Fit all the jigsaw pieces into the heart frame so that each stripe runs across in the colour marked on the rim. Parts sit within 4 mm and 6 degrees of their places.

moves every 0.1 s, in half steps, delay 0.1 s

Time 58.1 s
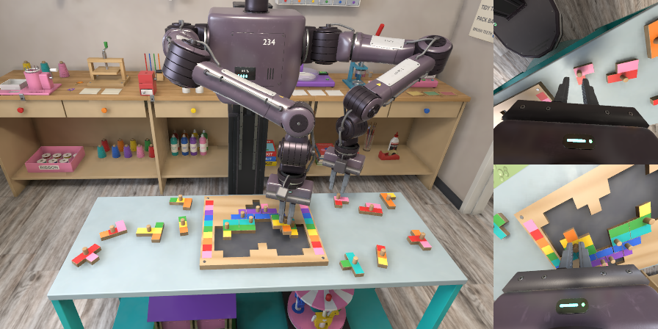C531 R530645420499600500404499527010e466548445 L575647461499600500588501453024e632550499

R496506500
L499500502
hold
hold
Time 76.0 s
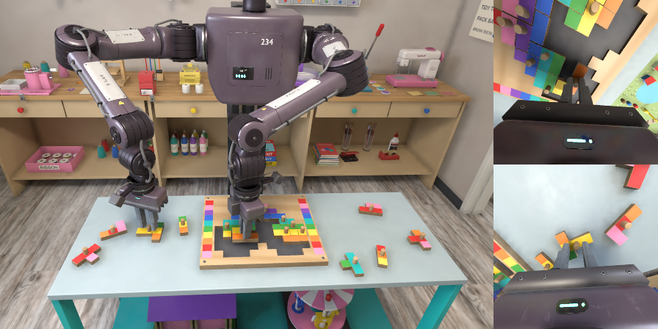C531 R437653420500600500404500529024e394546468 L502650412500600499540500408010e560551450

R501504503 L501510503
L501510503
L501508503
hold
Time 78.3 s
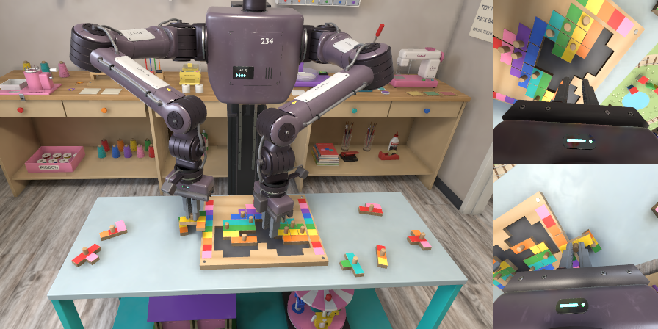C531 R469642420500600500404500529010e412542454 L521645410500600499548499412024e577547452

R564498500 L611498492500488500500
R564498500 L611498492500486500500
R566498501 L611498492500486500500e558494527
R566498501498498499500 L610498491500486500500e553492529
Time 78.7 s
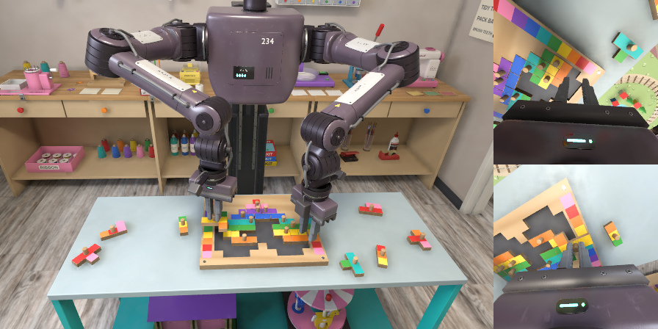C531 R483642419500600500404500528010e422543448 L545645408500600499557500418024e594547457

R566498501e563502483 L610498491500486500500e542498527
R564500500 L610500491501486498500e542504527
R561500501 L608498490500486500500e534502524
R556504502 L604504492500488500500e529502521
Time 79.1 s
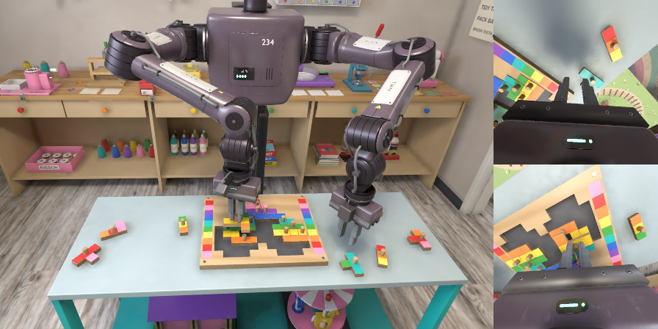C531 R498642419500600500404500528010e435544445 L570645405500600500565500424024e606546464

R542510501 L590506493498490499500
R526514500 L569512496498492499500
R508516503 L537512497501494498500
R499510502 L512506500
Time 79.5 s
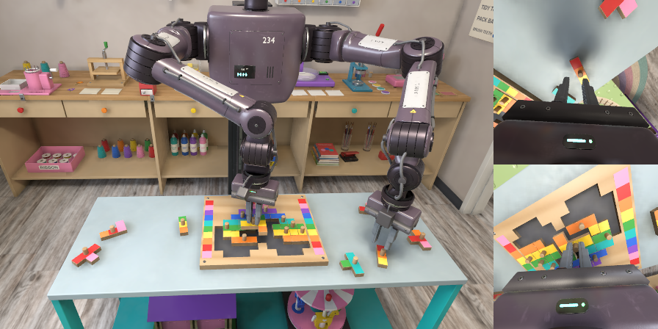C531 R508645419500600500404500528010e444545443 L590647404499600499571500430024e612546469

L499502502
R497500501
hold
hold
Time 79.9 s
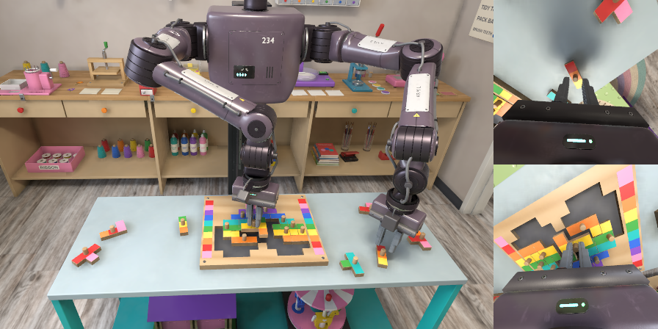C531 R508646419500600500404500528010e445546443 L592648403500600500572500431024e611547468

hold
hold
R495498504 L496496502
R493500503 L493496503
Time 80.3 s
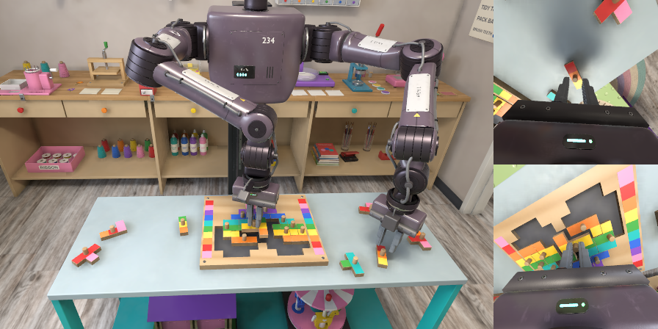C531 R508646419500600500404500528010e445546443 L592648403500600500572500431024e611547469

hold
hold
hold
R498506503 L498506503e495516497
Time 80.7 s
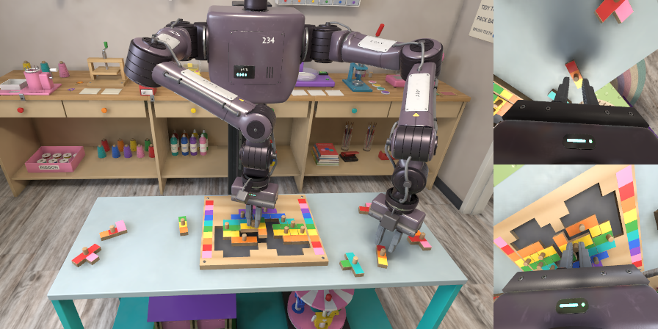C531 R508646419500600500404500528010e444546443 L591648403500600500572500431024e611547468

R498516503 L496516502
R499516502 L499520502
R500510500 L497520501500500500476
R498512503 L498520503
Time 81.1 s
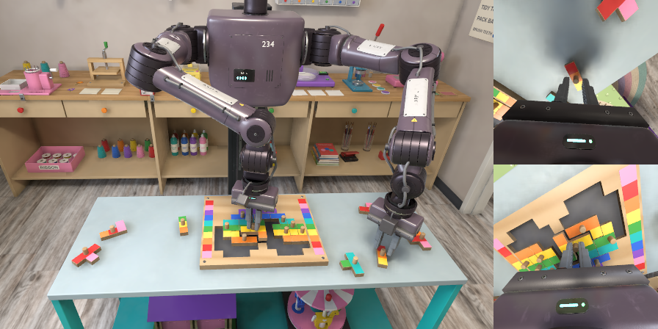C531 R508649419500600500404500528010e444549443 L591652403500600500572500431024e611550468

R496512502 L498512503
R496512502
R496510502
R496506502 L499498502
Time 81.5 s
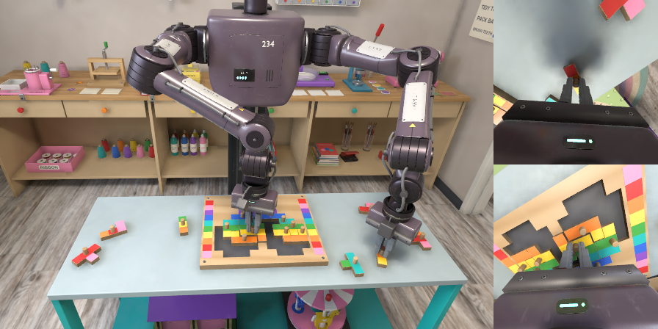C531 R508652419500600500404500528010e445551443 L591655403500600500572500431011e610552468

R496504502
hold
hold
R497500501500500500510 L498484503
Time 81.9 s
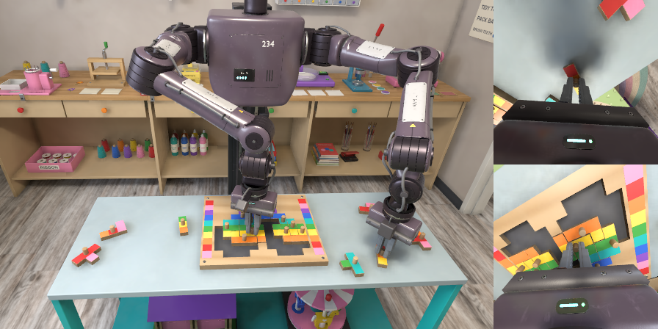C531 R507653419500600500404500528010e445551443 L591655403500600500572500431010e610552468

R497500501500500500507 L496470502498504499500
L483452504498516499500
L467444508500534500500
L444454510500560500500
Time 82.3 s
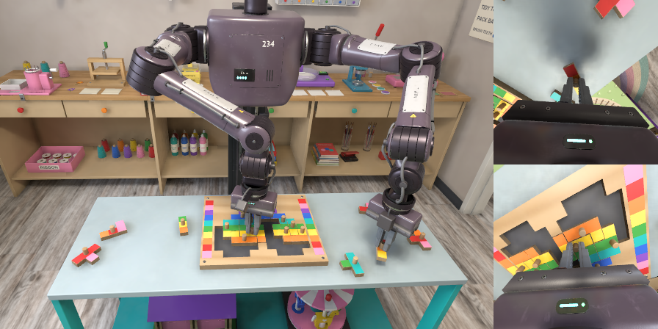C531 R507653419500600500404500528012e445551443 L589647404500600499566499424010e612549469

R499498502 L423474513500582500500e472472480
R499490502 L415488515500594500500e464472475
R498480503500500500507 L413494514500596500500
R498468503 L412498516500596500500
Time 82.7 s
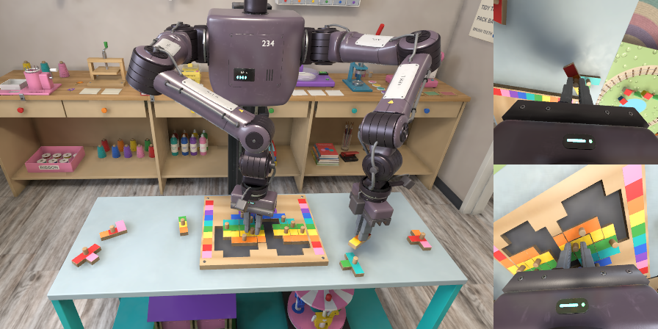C531 R507652419500600500404500528017e445551443 L573642406500600500508500400010e608542466

R496460502 L412498516500598500500
R480468506500498500500 L412498516500598500500
R457484508500496500500 L412498516500596500500e440480472
R427494515500492500500 L410498515500598500500e434478473
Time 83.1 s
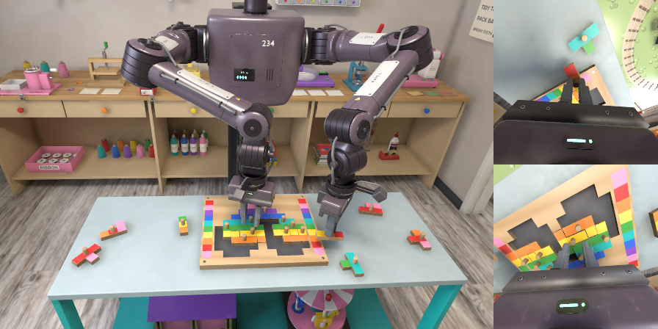C531 R505645419500600500404500527024e442547443 L554642409500600500439500421010e598539461

R403498519500490500500 L412498516500598500500e431480475
R392498522500488500500 L412498516500596500500e431488478
R389498522500488500500 L413498514499596502500e439502481
R389500522500488500500 L418500514499594502500e440506483
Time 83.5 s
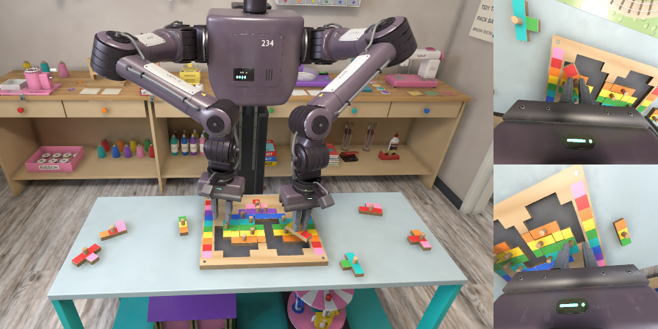C531 R483645423500600500402500519024e424544448 L535642412500600501401500483010e584534456

R394502523500490500500 L425504514500586500500
R410508519502492501500 L443510511500566500500
R429514515502492501500e460500529 L465514506499542502500
R461514509 L486514503499520502500
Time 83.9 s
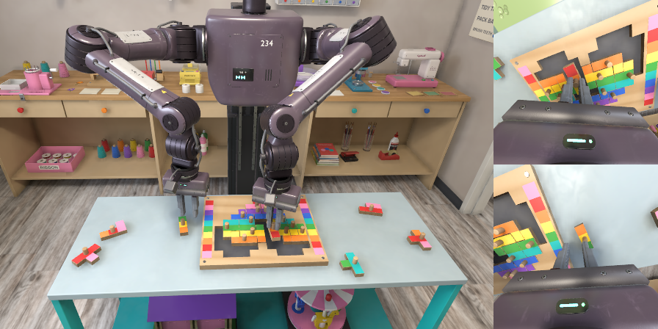C531 R462646427500600500401500512024e405544458 L520644414500600500408500539010e571534453

R488508504499498502500 L501512503
hold
hold
L501498503500500500500
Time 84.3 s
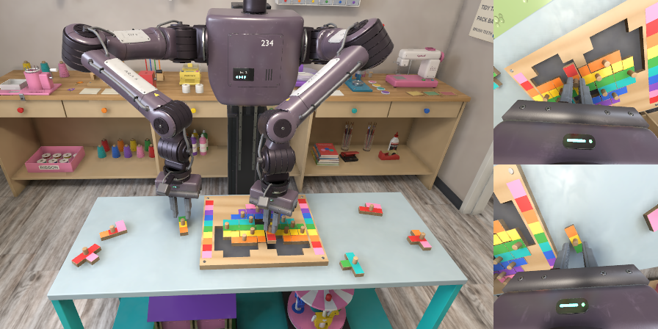C531 R458648428500600500400500510024e402544460 L519646414500600500410500544010e569535452

hold
hold
hold
L504498500
R506498502 L506500502
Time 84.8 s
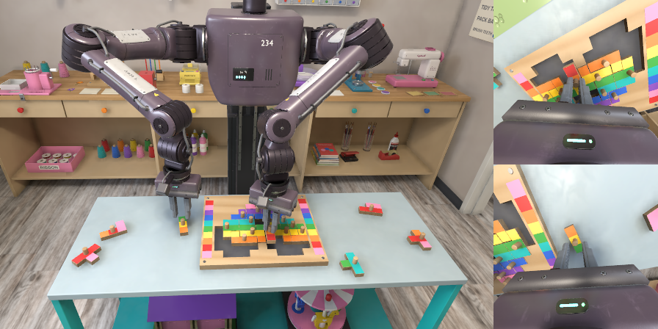C531 R458648428500600500400500510024e402544461 L519646414500600500410500544010e569535452

L506500502
hold
hold
R499506502 L501506503
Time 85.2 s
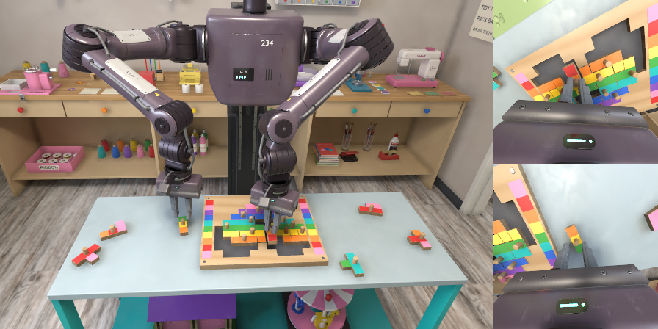C531 R459648428500600500400500510024e402544460 L520647414500600500410500544010e570535452

R499516502 L501514503e496522495
R501522503 L501518503e503528495
R502524501500500500476 L502514501e500524496
R502518501 L503512502e498518496
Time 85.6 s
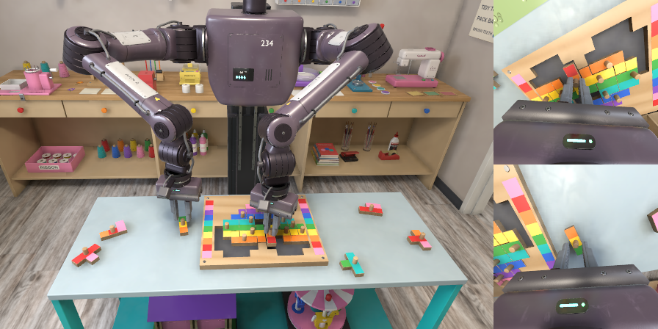C531 R458652428500600500401500510024e403545460 L519649414500600500410500544010e570538452

R502510504 L501510503
R501504503 L502510501
L502510501
L502506501
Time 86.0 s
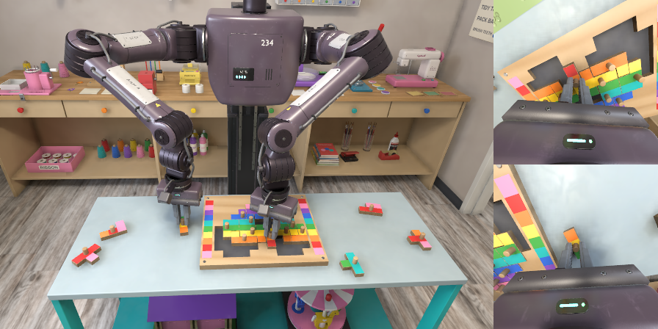C531 R459655428500600500400500510011e403547459 L519652414500600500410500544010e570541451

L502504501
hold
hold
R502486501 L502500501500500500510
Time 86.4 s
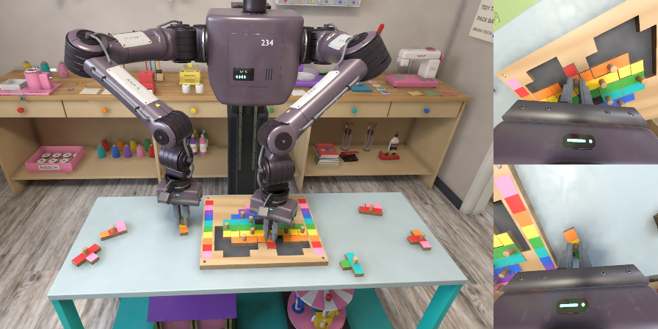C531 R458655428500600500401500510010e403547459 L519653414500600500410500544010e570541451

R504470500 L502500501500500500506
R511452497500502500500
R518442497500504500500
R524454492500504500500
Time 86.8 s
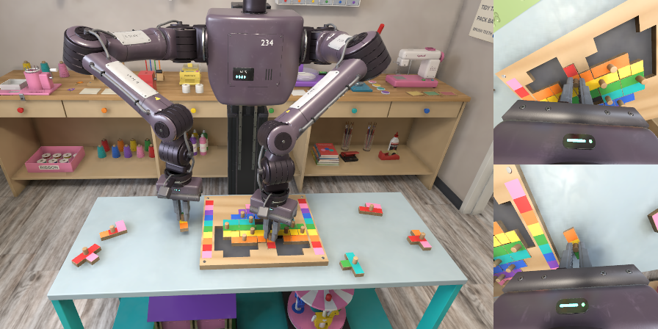C531 R459649427500600500401500511010e403544460 L519653414500600500410500544011e570542451

R530476490500504500500
R532490490500506500500 L501490503
R530496490499506502500 L501480503500500500508
R532498490499506502500 L503468502
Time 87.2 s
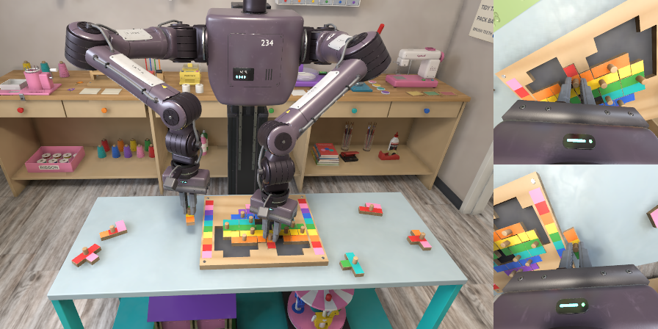C531 R465642425500600500401500514010e406542457 L519653414500600500410500544016e570541451

R532498490500506500500 L506462502500498500500
R532498490500506500500 L521468497500490500500
R531498489500506500500 L545482488500478500500
R532498490500506500500 L576494477500460500500
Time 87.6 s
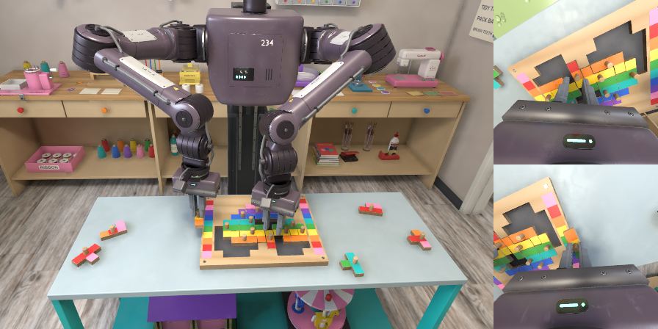C531 R472642422500600500402500519010e412542453 L521646413500600500409500541024e572537452

R532498490498506499500e530496486 L603498468500446500500
R531498489498506499500e533498485 L617500465500440500500
R531498489500506500500 L619498464500438500500
R529500492500506500500 L619500461500438500500
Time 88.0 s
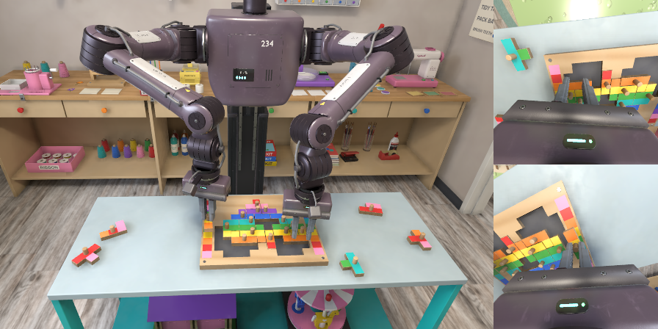C531 R478642419500600500403500523010e418542450 L541645406500600500400500505024e585539455

R526504493 L615504464500440500500e545534514
R519510493500504500500 L597508469500448500500e530532509
R514516497 L576512477500460500500
R504516500 L542510486498478499500
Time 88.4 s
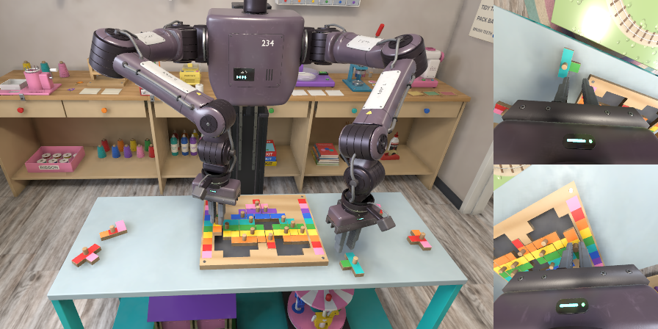C531 R484644417500600500404500527010e424544448 L566646398499600501408499462024e596544459

R499510502 L514506497498492499500
R496504502 L501502503
hold
hold
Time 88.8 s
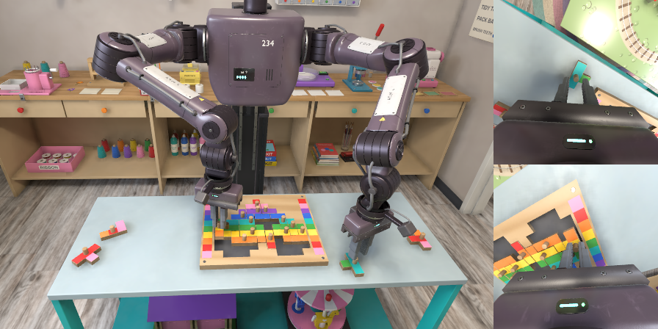C531 R485646417500600500404500527010e425545447 L572648396499600500412499452024e597546459

hold
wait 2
R496500502 L496498502
hold
L496498502
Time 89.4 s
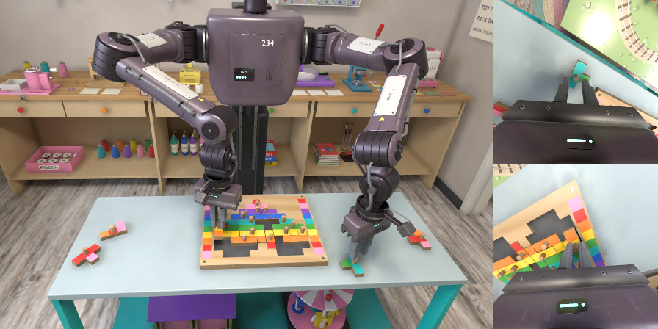C531 R485646417500600500404500527010e425545447 L571648396499600500412499452024e597546459

hold
hold
R501506503 L501506503
R500516504 L502516504
